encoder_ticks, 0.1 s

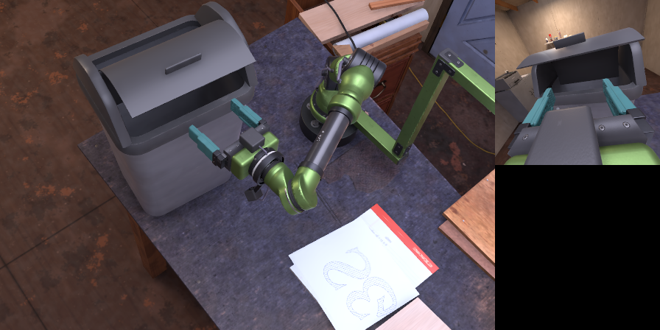R joints -48 34 -28 65 -124 140 47, 438 47 444, 7 -100 -4, -100 -6 -7, 94. Camera 821 551 1344, -35 -37 -86, -78 63 4
1502,2440,1732,2785,636,3639,2586,94

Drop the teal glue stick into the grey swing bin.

1466,2485,1691,2721,633,3682,2520,94
